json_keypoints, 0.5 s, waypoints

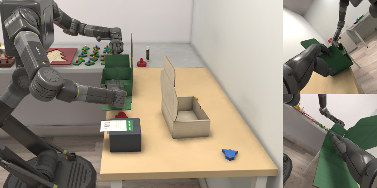R 366 -149 795, -9 56 -82, -2 83 56, 28, tips 56 104 74, 26 140 101, 4 153 102, -17 144 97, -40 123 85. L 379 159 903, 6 -63 -77, 4 78 -63, 48, tips 15 -15 124, 24 -79 125, 6 -79 125, -10 -40 66, -22 -39 60. Base. Camera 428 -1575 1455, 5 91 -40, 100 -5 1
{"right": {"points": [376.4, -216.3, 894.4, 366.5, -169.1, 781.9, 365.4, -129.3, 809.0], "thumb": [55.7, 103.7, 74.0], "index": [26.3, 140.2, 100.5], "middle": [4.4, 153.5, 102.2], "ring": [-17.5, 144.5, 97.2], "little": [-39.8, 123.1, 84.9]}, "left": {"points": [371.6, 235.0, 996.2, 379.9, 186.0, 881.7, 377.2, 132.9, 924.8], "thumb": [14.8, -15.2, 124.4], "index": [23.7, -78.6, 125.5], "middle": [6.2, -78.6, 125.3], "ring": [-9.7, -39.8, 66.2], "little": [-21.6, -39.1, 59.6]}, "base": [0.0, 0.0, 0.000]}

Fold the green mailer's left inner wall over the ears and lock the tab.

{"right": {"points": [376.2, -213.2, 886.8, 364.5, -168.7, 773.4, 363.6, -128.1, 799.8], "thumb": [55.2, 103.7, 74.1], "index": [28.4, 141.5, 99.0], "middle": [4.4, 153.4, 102.3], "ring": [-17.6, 145.2, 97.5], "little": [-41.7, 121.1, 87.0]}, "left": {"points": [376.9, 183.8, 974.3, 381.9, 123.5, 866.5, 379.8, 80.2, 907.0], "thumb": [15.3, -22.8, 123.9], "index": [23.7, -74.8, 125.4], "middle": [6.1, -75.0, 124.8], "ring": [-9.7, -39.8, 64.7], "little": [-21.0, -39.1, 58.6]}, "base": [0.0, 0.1, 0.000]}
